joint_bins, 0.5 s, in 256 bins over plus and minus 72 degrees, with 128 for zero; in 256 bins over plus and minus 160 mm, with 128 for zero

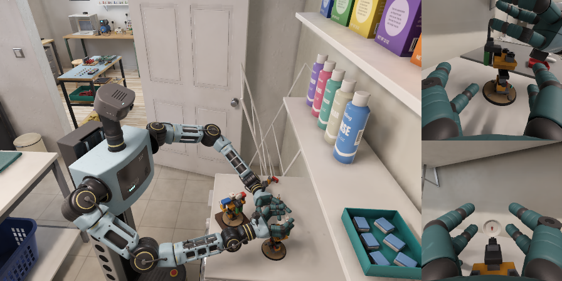R joints 45 1 -42 60 9 8 112, 710 73 186, 78 59 22, 61 -79 -3, 47, tips 19 -32 131, 19 32 131, -19 30 131, -19 -30 131. L joints 75 45 -106 71 -138 -34 -45, 664 141 98, 62 -78 -5, -78 -62 10, 112, tips 19 66 131, 19 -66 131, -19 -28 131, -19 66 131. Torso joints 680. Base. Camera 701 -648 958, -31 78 -54, 93 36 -1

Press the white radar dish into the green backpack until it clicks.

144 140 106 137 142 97 140 109 128 128 128 128 128 128 128 128 128 128 128 128 128 127 128 127 128 128 128 255 128 128 128 128 128 128 128 128 128 128 128 128 128 128 128 128
